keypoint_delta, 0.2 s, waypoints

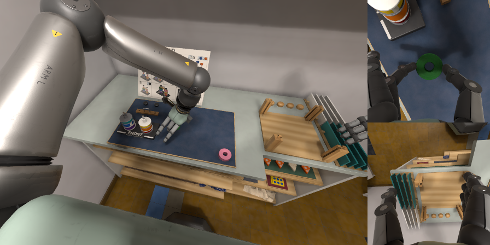R 576 355 232, 0 100 0, -98 0 20, 126, tips 0 -75 145, 23 74 147, 0 74 147, -23 74 147. L -43 520 421, -27 94 21, 62 0 79, 49, tips 0 35 145, 23 -93 137, 0 -31 146, -23 -94 137. Base. Head 12 50. Camera 595, 0 77 64, 100 0 0

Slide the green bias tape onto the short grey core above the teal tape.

R500500499500500501500500501 L496453501490500488508500510t500489498i500507504m500516496r500507504 B500500500 E500500
